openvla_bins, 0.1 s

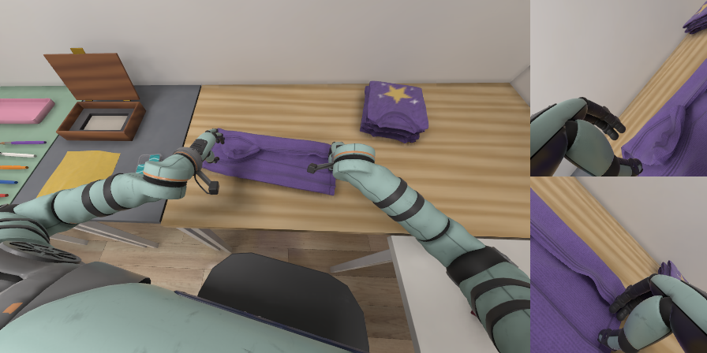R 201 -41 602, 6 42 91, 24 -89 39, 22, tips 13 22 105, 18 57 106, 3 57 105. L -130 -74 548, 14 7 99, -21 98 -4, 36, tips 13 -15 104, 17 -64 105, 3 -64 105. Base. Head 15 52. Camera 537, -4 -48 -88

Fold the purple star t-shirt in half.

127 130 127 125 127 129 71 128 128 128 128 128 128 128 128 128 128 128 128 128 128 128 114 128 128 128 128 128 128 128 128 128 128 128 128 128 128
